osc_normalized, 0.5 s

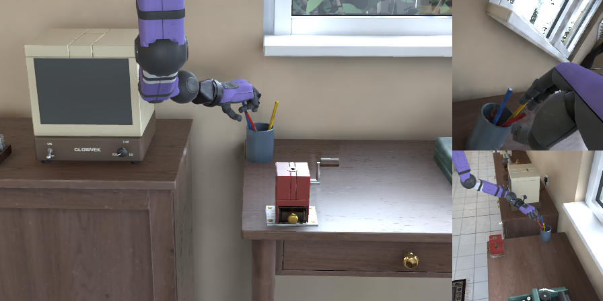R 139 467 153, 32 47 -82, 75 40 52, 28, tips 16 25 122, 24 68 123, 6 68 123, -8 31 79, -18 33 70. Base. Camera 158 -1135 655, -4 93 -36, 100 4 -1

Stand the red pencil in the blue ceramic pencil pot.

[0.018, 0.022, -0.047, -0.006, -0.007, 0.000, 0.49, -0.005, 0.015, -0.003, 0.000, 0.006, 0.001, 0.000, 0.006, 0.000, 0.000, 0.000, 0.000, 0.000, 0.000, 0.000, 0.000, 0.000, 0.000]
